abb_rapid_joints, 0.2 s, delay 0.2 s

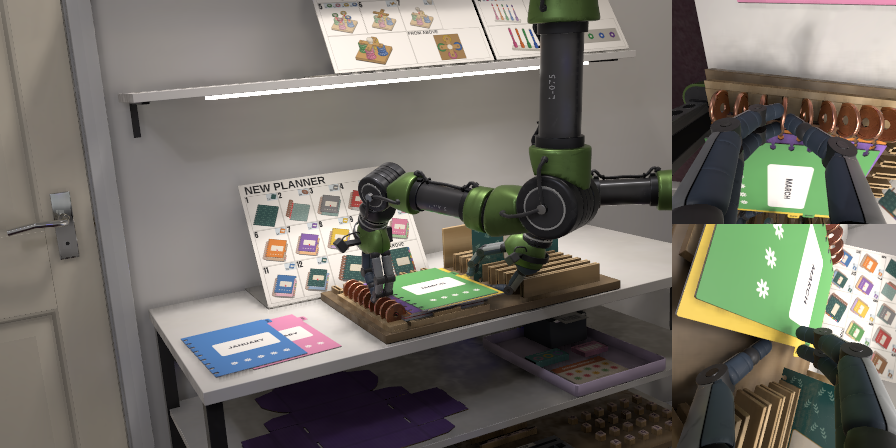R joints -48 -5 95 -4 -73 14, 434 119 838, 69 47 -55, 45 31 84, 26, tips 0 -22 146, 12 21 147, -12 21 146. L joints 23 -6 104 17 -64 152, 461 354 846, -4 0 -100, 100 -4 -4, 0, tips 0 7 144, 12 -8 146, -12 -8 146. Torso joints 697. Base. Camera -796 1016 1295, 89 -41 -21, -43 -90 -8
T_ROB_R: MoveAbsJ [-47.9,-5.4,94.5,-4.1,-72.6,14.4], vmax, fine, tool0;
T_ROB_R: g_MoveTo 26.4;
T_ROB_R: Set_thumb [0.0,-22.2,145.6];
T_ROB_R: Set_index [11.5,21.3,146.6];
T_ROB_R: Set_middle [-11.5,21.3,146.3];
T_ROB_L: MoveAbsJ [23.0,-5.5,103.6,17.1,-64.1,151.6], vmax, fine, tool0;
T_ROB_L: g_MoveTo 0.0;
T_ROB_L: Set_thumb [0.0,7.3,143.9];
T_ROB_L: Set_index [11.5,-8.5,145.6];
T_ROB_L: Set_middle [-11.5,-8.4,145.8];
Set_torso [696.7];
Set_base [0.0,0.0,0.0];

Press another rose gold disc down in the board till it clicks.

T_ROB_R: MoveAbsJ [-47.6,-5.4,94.5,-3.9,-72.3,13.7], vmax, fine, tool0;
T_ROB_R: g_MoveTo 26.9;
T_ROB_R: Set_thumb [0.0,-22.9,145.2];
T_ROB_R: Set_index [11.5,21.4,146.6];
T_ROB_R: Set_middle [-11.5,21.4,146.3];
T_ROB_L: MoveAbsJ [23.1,-5.6,101.8,17.4,-62.3,150.9], vmax, fine, tool0;
T_ROB_L: Set_thumb [0.0,-18.4,127.5];
T_ROB_L: Set_index [11.5,14.3,133.8];
T_ROB_L: Set_middle [-11.5,14.3,134.0];
